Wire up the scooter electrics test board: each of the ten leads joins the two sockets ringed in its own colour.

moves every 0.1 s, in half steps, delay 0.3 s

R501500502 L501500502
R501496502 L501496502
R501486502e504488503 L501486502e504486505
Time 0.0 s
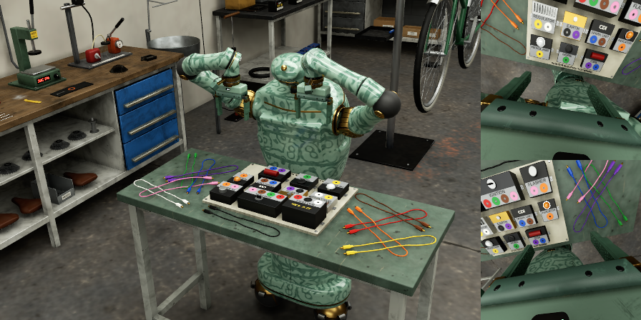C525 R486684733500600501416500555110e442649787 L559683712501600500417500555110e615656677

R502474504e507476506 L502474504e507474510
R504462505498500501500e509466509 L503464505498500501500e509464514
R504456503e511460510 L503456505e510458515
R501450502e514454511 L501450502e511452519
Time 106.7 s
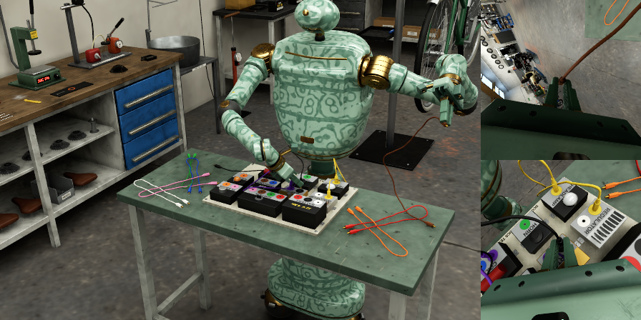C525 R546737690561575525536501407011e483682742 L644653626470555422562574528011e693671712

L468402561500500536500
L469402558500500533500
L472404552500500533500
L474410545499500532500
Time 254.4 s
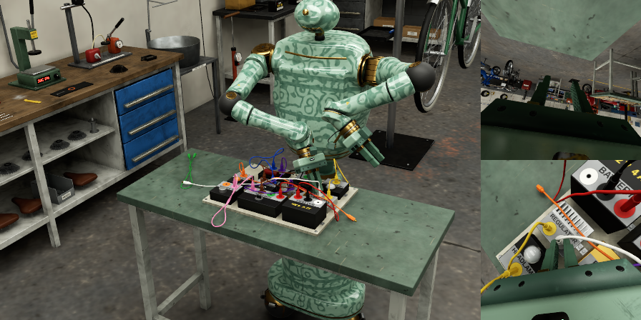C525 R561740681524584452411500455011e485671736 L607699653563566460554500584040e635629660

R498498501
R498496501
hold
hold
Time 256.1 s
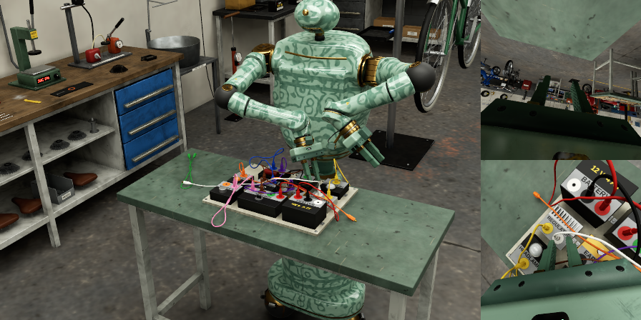C525 R557729683519586453406502465020e481664735 L607699653563566460554500584040e635629660

R475478509502538496500e498466494
R474478507502538496500e498458494
R472480509502538496500e501460494
R473480510500538496500e500460496
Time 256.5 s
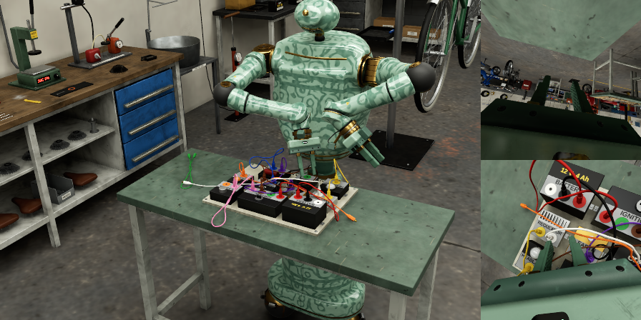C525 R551724684508588452400506493040e480661735 L607699653563566460554500584040e635629660

R473480510500540496500e504462495
R470482510500540496500e501458497
R470482510497538495500e502460499
R470482510497538495500e500462500
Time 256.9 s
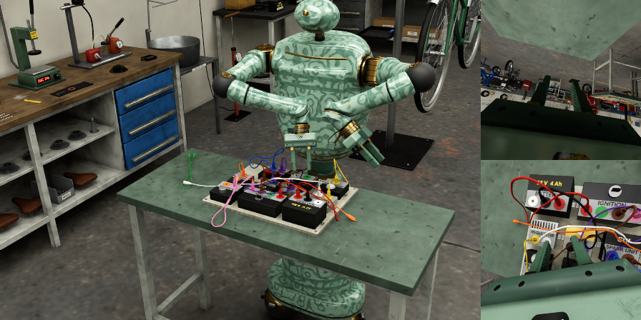C525 R546719686498587452403509521040e480652734 L607699653563566460554500584040e635629660

R470484510497538495500e504464500
R470484510495538496500e503472501
R470484510494538494500e499474503
R469486511494538494500e498470504
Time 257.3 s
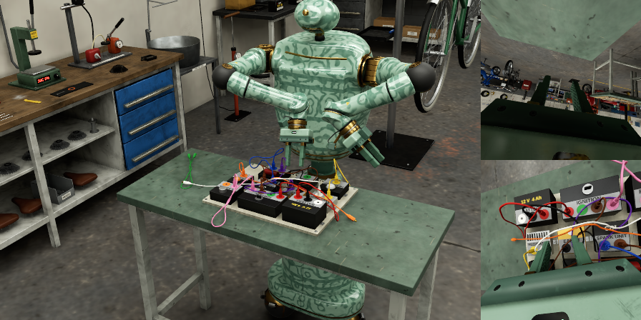C525 R539716688487587452413514548040e481644734 L607699653563566460554500584040e635629660

R469486511492536495500e498476504
R472486511491538494500e502470503
R472486511491538494500
R470486512490538495500 L492508503
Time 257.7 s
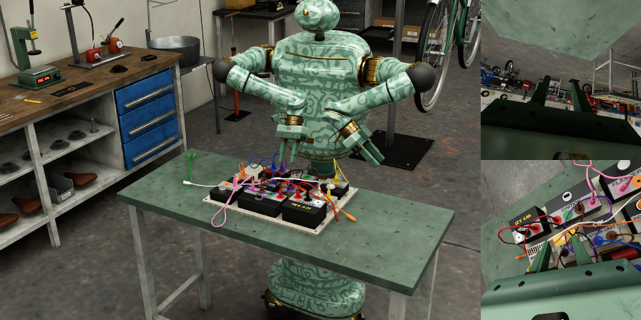C525 R533713690478586453431520569040e481638734 L607699653563566460554500584040e635629660

R469488511490536495500e500480504 L478524502503502505500
R469488511488536493500e502474503 L461540502505502508500
R470486510488536493500e498484504 L449554502508502512500
R478490510491528497500e495496503 L456546502508502512500
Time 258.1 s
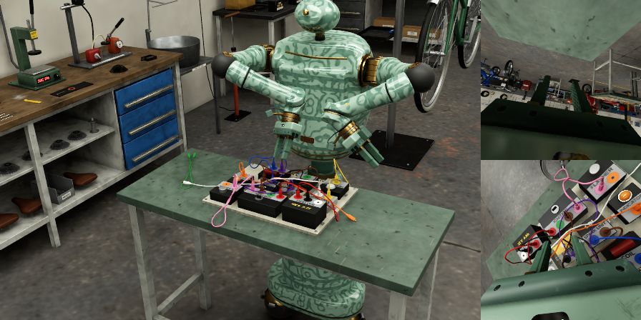C525 R526710692469583455453528584040e480633735 L606700653563566460554500584040e634629660

R489496505494514499500 L478524502
R497498502
hold
hold
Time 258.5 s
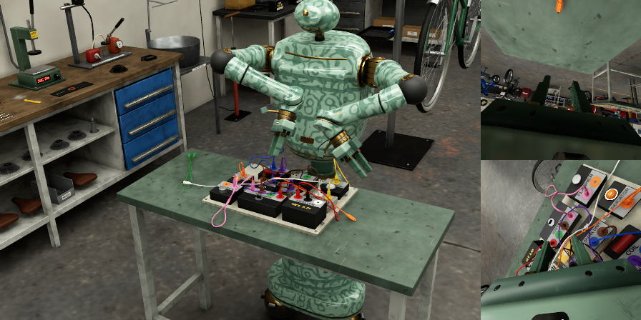C525 R521708694462581456474536590040e480630736 L597710654558573463555499584040e629638658

hold
R487496506496514498500 L471532502504502507500
R476490511490530495500e499480506 L444566503510504515500
R469490511486536493500e502478506 L438580504511504517500
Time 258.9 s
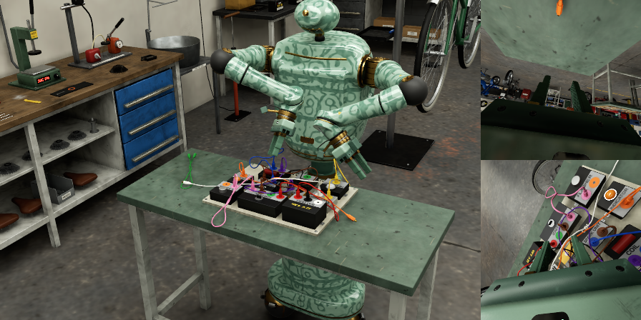C525 R521708694461581456475536590040e480630736 L597710654557573463555500584040e629639657

R469490511484536494500e493490507 L446576504508504516500
R470490512485536495500e494492506 L459566503506504513500
R471490514485536495500e499484506 L471556502505502511500
R471490514484536494500e495486508 L484542501
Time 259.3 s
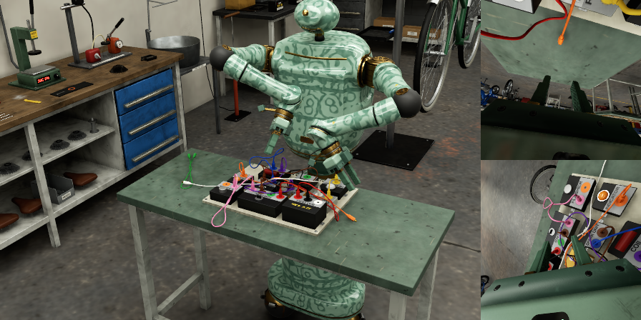C525 R516706696456579458494544590040e479627737 L587723654550580467556499583040e625648657

R472488511484536494500 L491528501
R470490512484534494500 L497516502
R470492512484534494500e498484508 L498506501500502500500
R470492512483534496500
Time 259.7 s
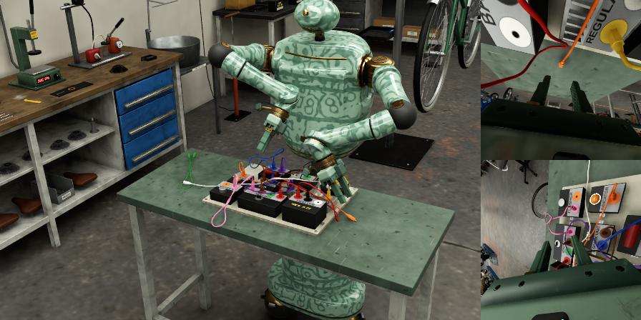C525 R509704698449577462520554582040e478625739 L582734655545584469557500582040e622659658

R471492514483534496500 L501500502
R471492514482534495500
R469492515481536496500
R471492514481534496500
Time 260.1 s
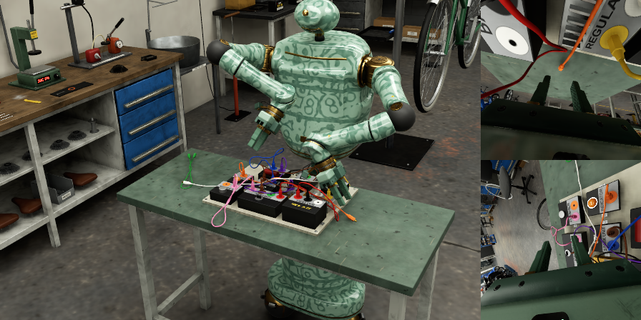C525 R503702701442575467541562567040e477623741 L581735655545584468558500582040e622660658

R470492512481534496500e492492510 L500500500
R470494512482534498500e494488509
R471494514482534498500e491496508
R471494514482534498500e488500510
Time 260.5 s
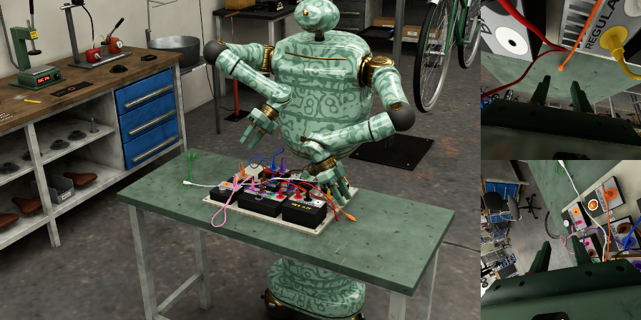C525 R496701704438573472558568545040e473623743 L581735655545584468558500582040e622660658

R469492515480532499500e484502513
R469494515480532499500e489498512
R469494515479534497500e493490512
R471496514480534499500e492492510
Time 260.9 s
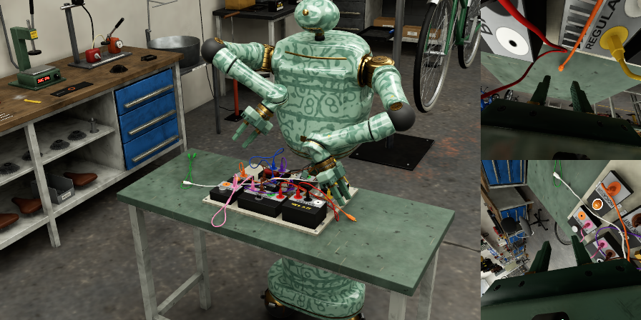C525 R490700706433571478568571520040e472622745 L581736655545584468558500582040e622660658

R471492514480532499500
R469494515480532499500
R469496515478534500500
R469496515479534501500
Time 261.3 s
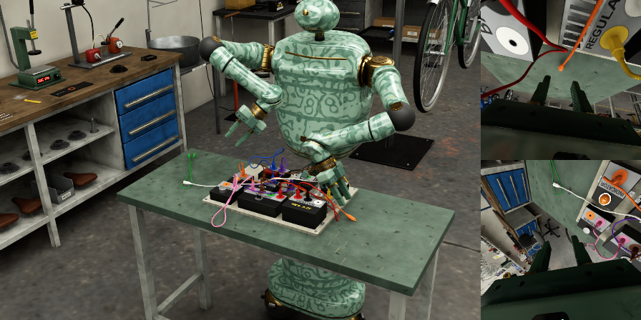C525 R483699709429569485570571492040e469621748 L581735655545584468558500582040e622660658

R469496515479532501500e490500511
R469496515479532501500e495492510
R470496517478532502500
R470496517479532504500
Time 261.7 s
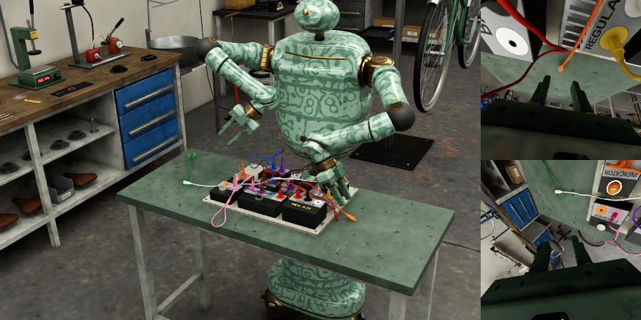C525 R476698712426567492565567464040e466622751 L581736655545584468558500582040e622660658

R469496515479532504500
R469496515479532504500
R470498517479532504500e497492509
R469498518480532506500e495492510
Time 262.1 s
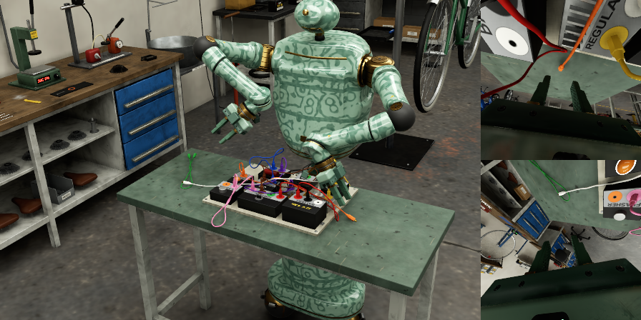C525 R470697716424565499552560439040e464622754 L581736655545584468558500582040e622660658

R469496515480532506500
R469498515478532507500
R468498516478532510500
R469500518478532510500e494498509
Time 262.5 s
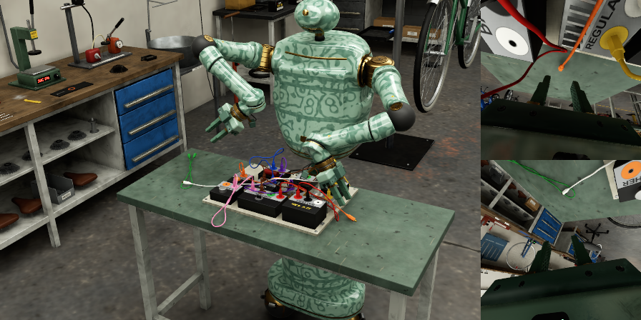C525 R463697719422563508533551421040e462621756 L581736655545584468558500582040e622660658

R469500518478532510500e497496507
R468498516479530511500
R468498516479530511500
R468500516479530511500
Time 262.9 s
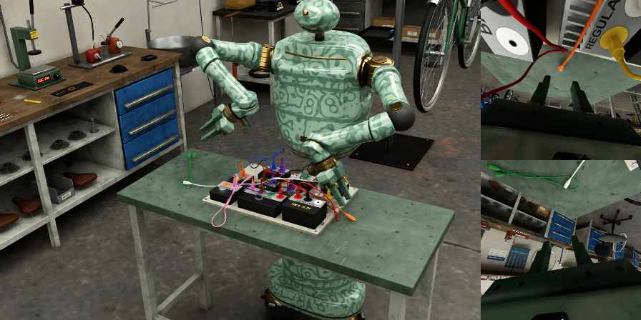C525 R456697722421560516510538408040e460623758 L581735655545584468558500582040e622660658

R469502518480530513500
R469502518479528516500e500500500
R468502516479528516500e498498504
R468502516479526516500
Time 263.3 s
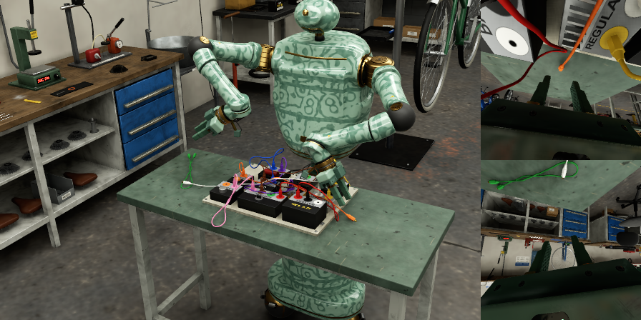C525 R449697726421556525486523404040e458624761 L581736655545584468558500582040e622660658

R470506517479524516500
R480504510486516511500e498502501
hold
hold
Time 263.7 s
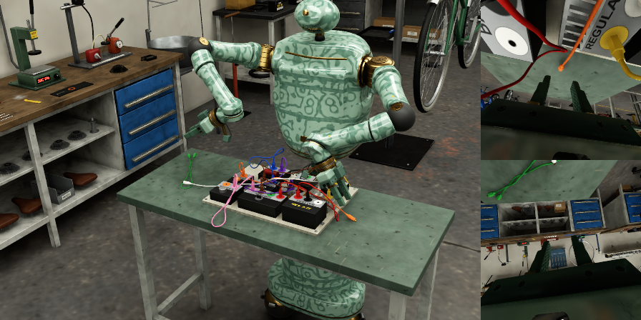C525 R442698729421551533465505407040e457624761 L581736655545584468558500582040e622661658

hold
R498522501499492506500 L512508492500500500482
R497546499496484512500 L521520484
R501572497497482514500 L522534483
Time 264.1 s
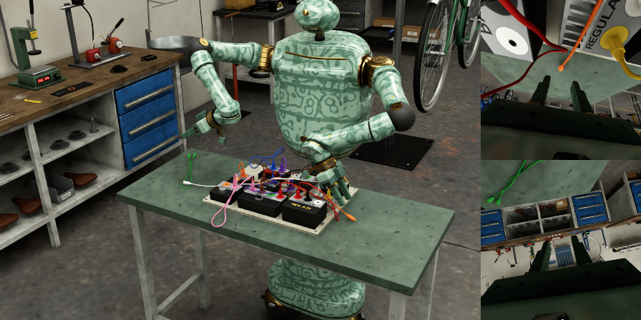C525 R440698730420550534460500408040e457625761 L581736655545584468558500582040e622660658

R504586495499484513500e515558457 L518542484499502498500e513534508
R507598496499496503500e515568461 L511542491e508534509
R508600495502510492500e510578475 L507536496
R511590498502518484500 L502526499
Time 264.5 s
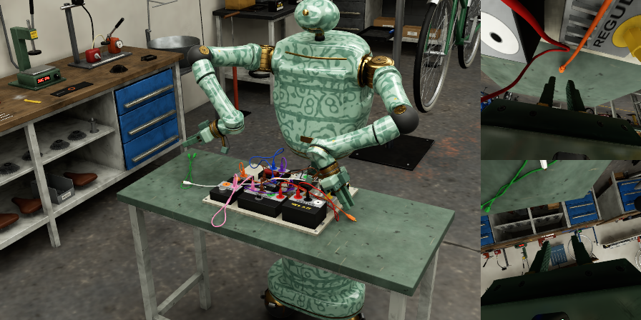C525 R440709730414544525470495405040e457631758 L585741652545584468558500582022e625663658

R509576499502518484500 L500518500498500501478
R506554498501510490500 L500508500
R504536500
R503516501
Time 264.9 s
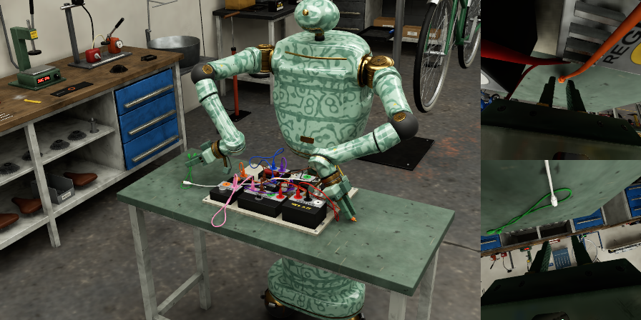C525 R442729729418548532463498407040e460647752 L586748651545583468558500581022e626669660

R501508502
hold
hold
hold
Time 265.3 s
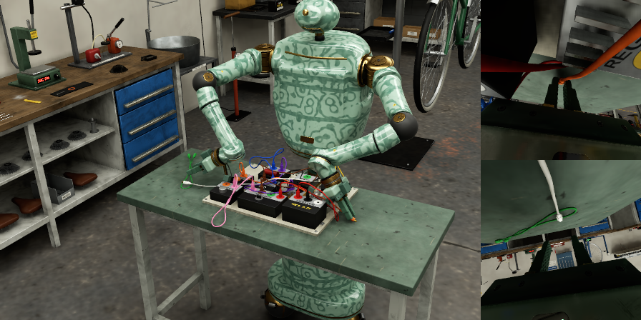C525 R443736729420550534460500408040e461654751 L586749651545583467558500581011e625670660

R500498500
hold
R500498500
hold
R502498499
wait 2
R488508503500500500482
R477522505
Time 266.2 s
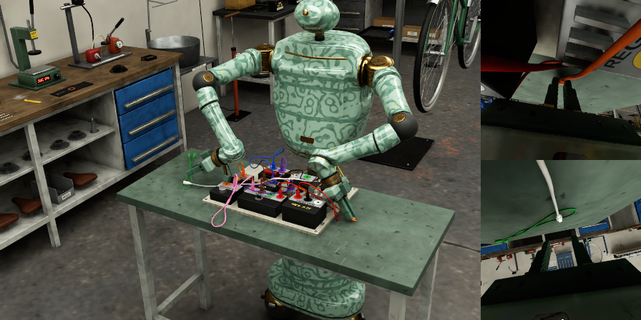C525 R442736729420550534460500408040e461654751 L586749651545583467558500581011e625670660

R476536506
R482544502
R488542500500500500500
R496536500
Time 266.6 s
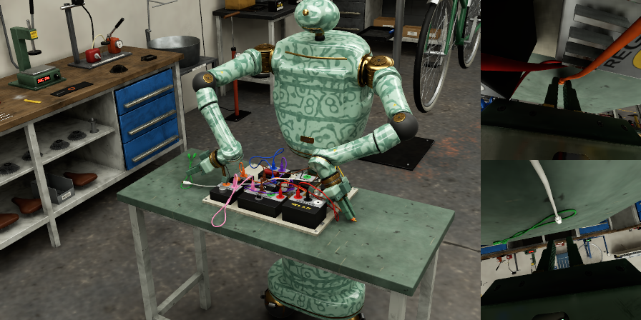C525 R440738729420550534460500408022e460656752 L586749651545583467558500581011e626670660

R498526501
R500518500
hold
hold
